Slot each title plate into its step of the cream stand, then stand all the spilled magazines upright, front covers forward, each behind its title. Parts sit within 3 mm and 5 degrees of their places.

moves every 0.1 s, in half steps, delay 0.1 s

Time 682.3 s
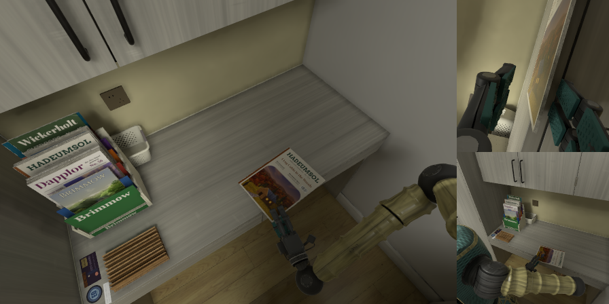C556 R528727327466500594500600500052e638668325

R535500524500492500500
R554500537500486500500
R565500542500484500500
R569500547500484500500
R569500547500484500500
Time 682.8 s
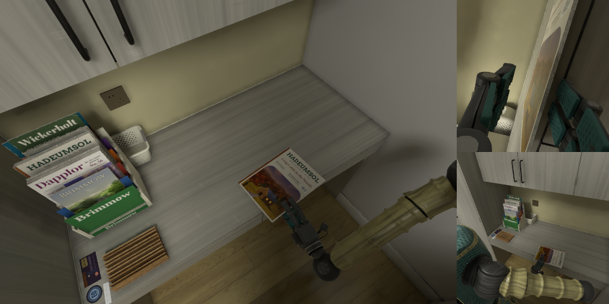C556 R541727336457500590500600500052e651657325

R571500548501482499500
R571500548500482497500
R571500548499484499500
R568498548500484500500
R566500544500484500500
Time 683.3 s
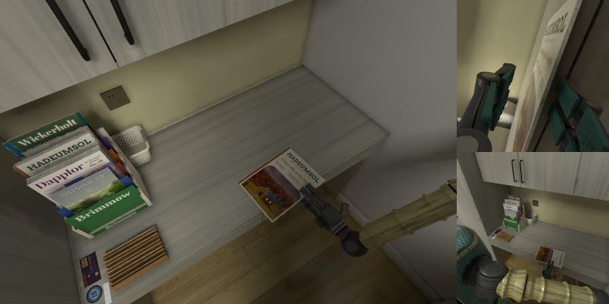C556 R560727349443500582500600500052e671640320

R561500541500486500500
R547500533500490500500
R530498521499492499500
R514498508
Re507502493
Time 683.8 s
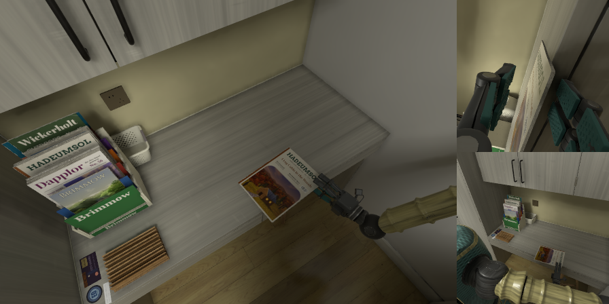C556 R573727358434500575500600500052e681630314

hold
R500500500500500500460
R499498501501500501460
R499500499500500500460
R499500499500500500476
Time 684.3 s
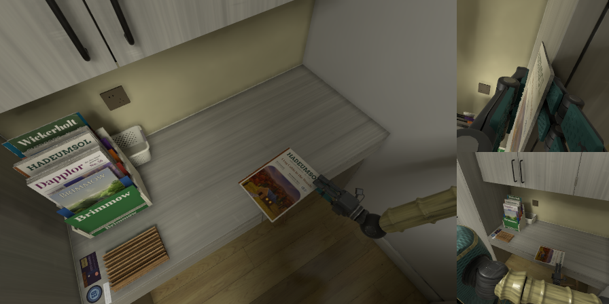C556 R573727358434500575500600500012e682630313

hold
hold
hold
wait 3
R497496500
hold
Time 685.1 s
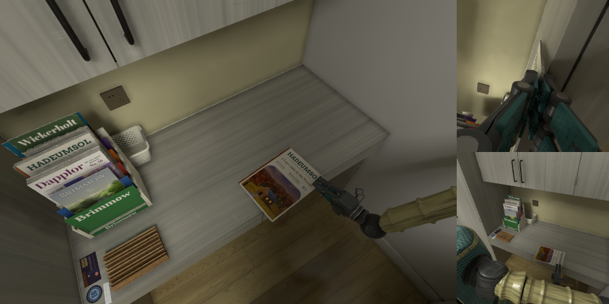C556 R573727358434501575501600500003e682630313

hold
hold
R497482511507496496500
R494464525513490490500
R491442540517484483500
R487428549521480479500
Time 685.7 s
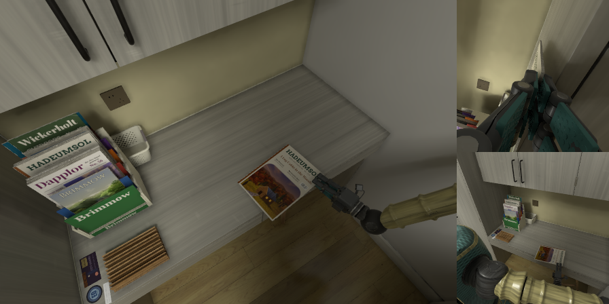C556 R572723361431500573505600504003e684627312

R486418557525476477500
R482412558530474476500
R475412551531474477500
R467416541533474479500
R463420534534474480500
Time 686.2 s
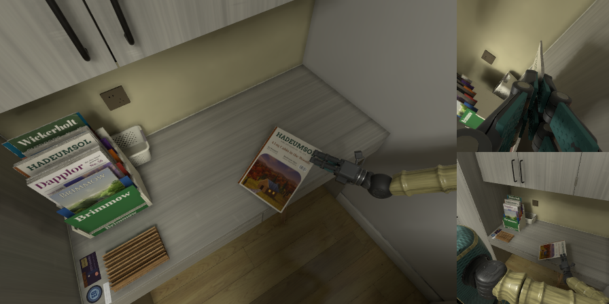C556 R567702375416503554524592532003e691614307

R460420528535474482500
R460424520535476484500
R460430511537476486500
R459434501537474489500
R459436496538472490500
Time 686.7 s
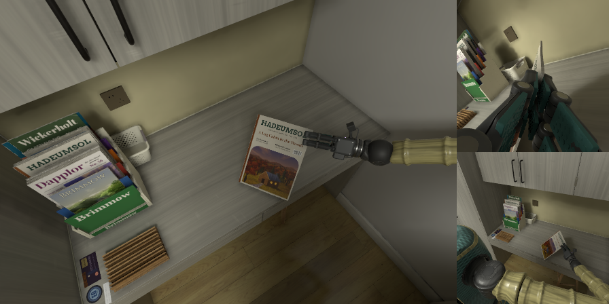C556 R557681382406506533528569566003e692608307

R459428493540472492500e489486511
R459418493538474493500
R462406493537476497500
R462398493535476499500
R453400496527480499500
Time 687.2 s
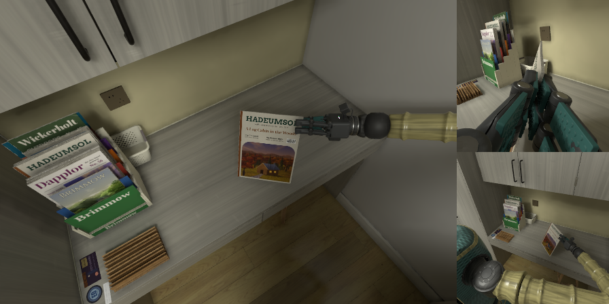C556 R546661380401508511513538592003e689602310

R439404501518488499500
R419416507503496500500
R407428511490504499500
R397440516482510499500
R394446518479512499500
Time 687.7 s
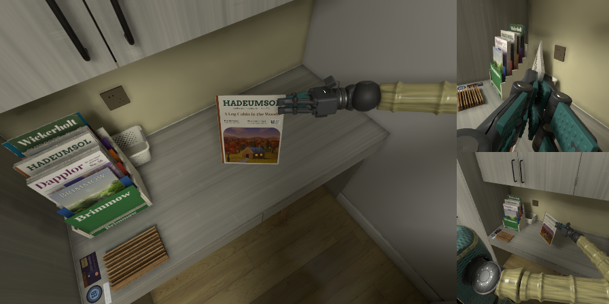C556 R528637382401510503505528596003e680591318

R393450517480508500500e428478552
R393452517484502501500
R390456517493496504500
R388458518501488507500
R387462517507478510500
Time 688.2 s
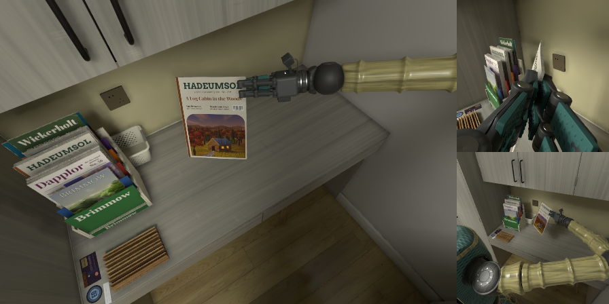C556 R498623387401511504509541591003e659583333

R390462517513470513500
R397470516520466514500
R405474513523466514500
R412474511524466516500
R418478508524466516500e378526528
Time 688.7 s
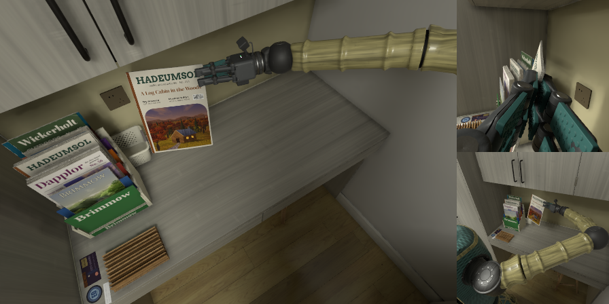C556 R469614391403503476478527594003e625580346

R425480507521470513500
R436484507517474511500
R456484504513480510500
R472490503507488507500
R487494501
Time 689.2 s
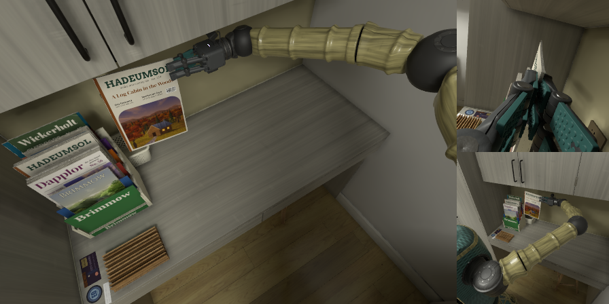C556 R451610393413500450451506587003e595584351

R496498499500500503500
hold
hold
R486500492499496501500
R473502484499494501500
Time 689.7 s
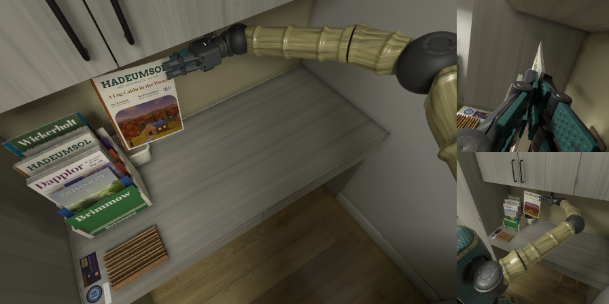C556 R449609394414500449449504586003e592585351

R463502480
R460498477500498503500
R462496473
R462498476
R460500475
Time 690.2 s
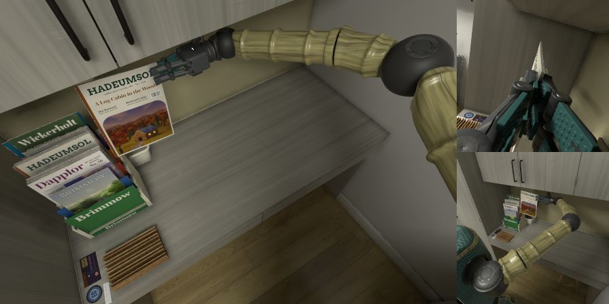C556 R440610389416499446446503584003e584586351

R459500473
R451500470497500503500
R443500466
R441502463497502503500
R439502462499502504500e462520499
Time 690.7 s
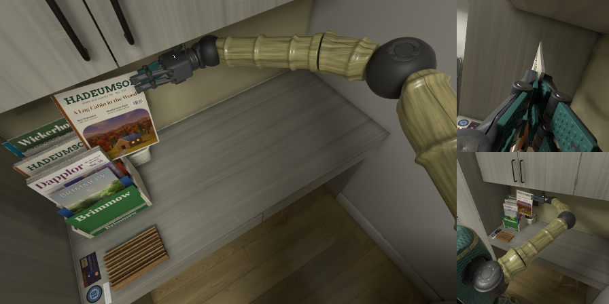C556 R428610381416498446446504584003e576586350

R436500462497500506500
R432500460
R429500458497500503500
R431498456
R438496460499500504500
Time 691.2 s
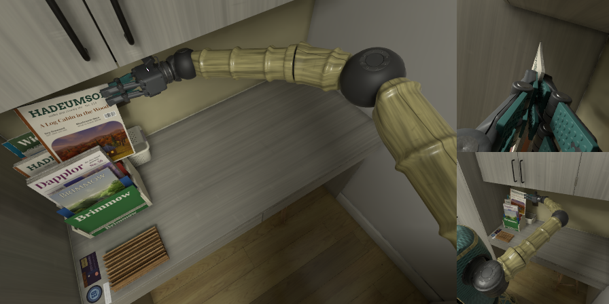C556 R409611371416495446446504584003e563589348

R446498466499502504500
R459500473
R470498482499500501500
R484496490
hold
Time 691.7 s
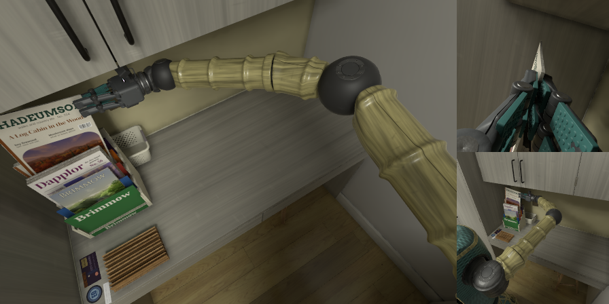C556 R396611362416493446446503584003e552591345

hold
hold
hold
hold
hold
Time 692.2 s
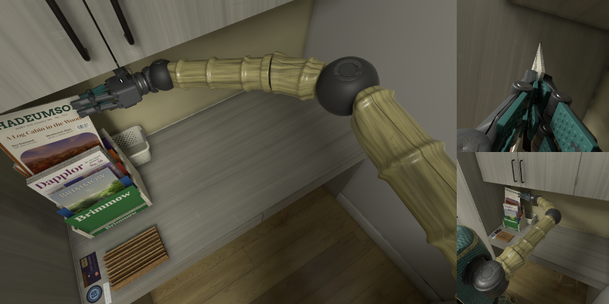C556 R395610362416494446446503584003e552591345

R501500499
hold
hold
hold
R499516501499502501500
R497534506499504501500
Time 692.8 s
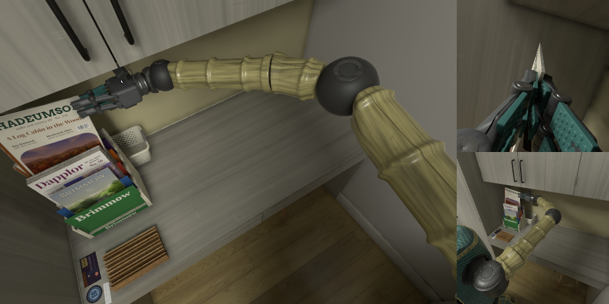C556 R395611362416494446446503584003e552591345

R499544504
R499546501
R500542497
R503536497
R508524503
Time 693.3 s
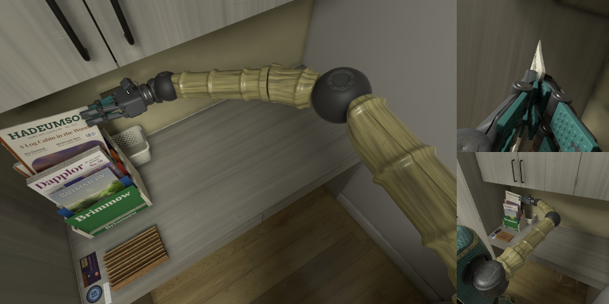C556 R395622363415493448447504585003e551598345

R511514506
R510514504e506514503
R507520501e506520503
R501528499e500524500
R497536497500500500500e490524499
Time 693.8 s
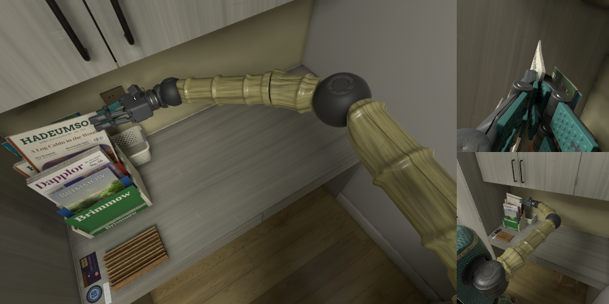C556 R397628364415493448448504585003e552601346

R489540492501500496500e489516494
R484536487503500494500e483512494
R484532487504500496500
R489526492503500497500
R494514494
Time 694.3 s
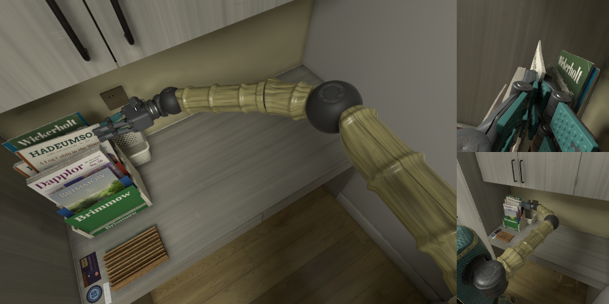C556 R395638361415498447447504585003e549605344

hold
hold
hold
hold
R500504500
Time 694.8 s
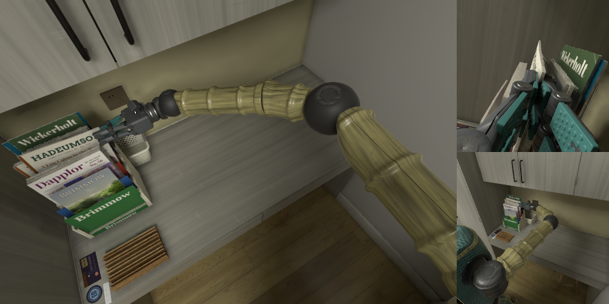C556 R394640361415499447447504585003e548606344

R500508500
R499510499
R499508499
R500508500
R500510500
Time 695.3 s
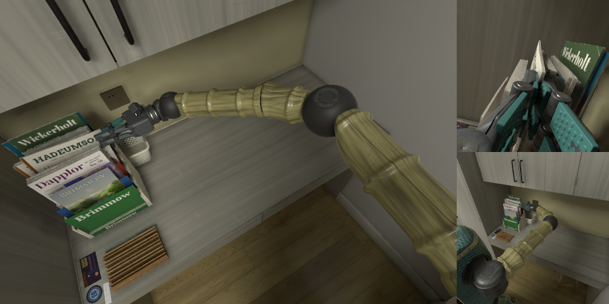C556 R394643361415499447447504585003e547607344

R500510500
R500498500
hold
hold
hold
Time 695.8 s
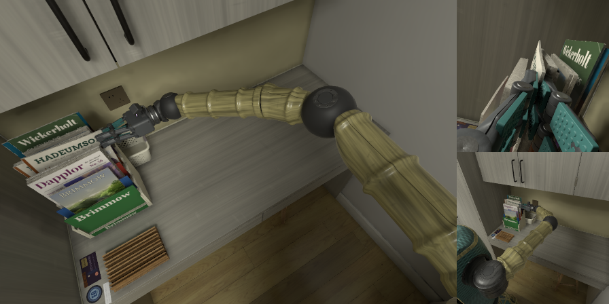C556 R394644361415499447447504585003e547608344

hold
hold
R500500500500500500515
hold
hold
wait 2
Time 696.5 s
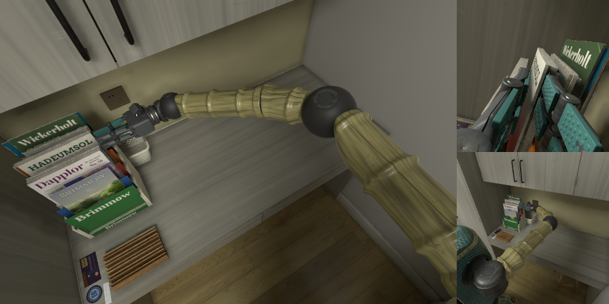C556 R394644361415499447447504585018e547608344

R510500504501500496500
R525500514506500492537
R542498525507500487500
R554500531508500483500
R558500535513500482500
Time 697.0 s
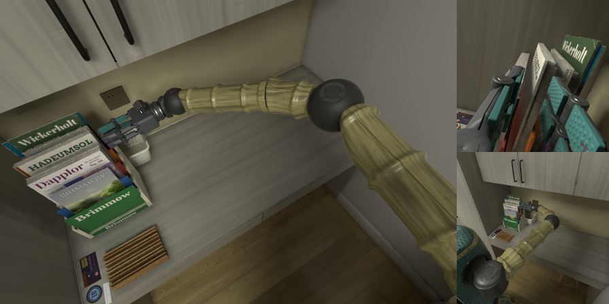C556 R399644364415506448448504585044e551603345

R555500535513500482500
R545500528508500486500
R531500520506498489500
R517500511
R506500503501500496500
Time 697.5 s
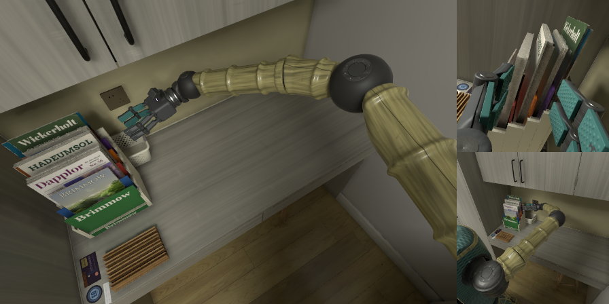C556 R412644372417522449448504586055e559591347

hold
hold
R503500503
R517500511
R538498518500500500540
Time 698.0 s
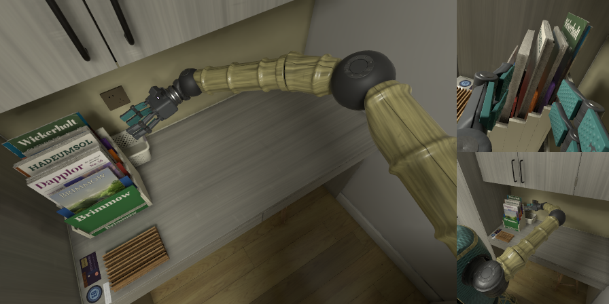C556 R413644373417524449448504586055e560590347

R559494514500506500540
R571490503501512501540
R564486470501522501540e616474514
R548484438500530500518e624476509
R537480424500530500500
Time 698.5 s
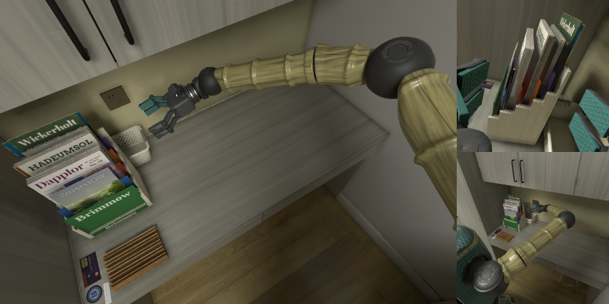C556 R428643373412524458457504590110e580585350

R531482426500526500500
R521486445500520500500
R516492465500514500500
R507498482
hold
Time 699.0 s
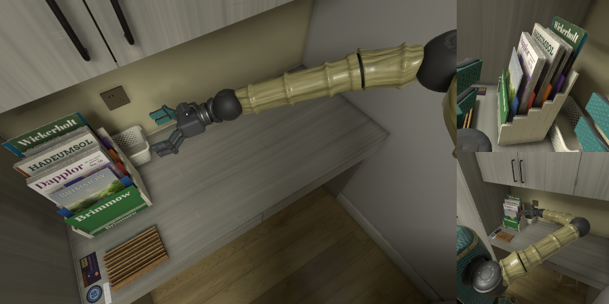C556 R436639357405524479480503598112e602584351

R497500500
R499500501499500499500
hold
hold
hold
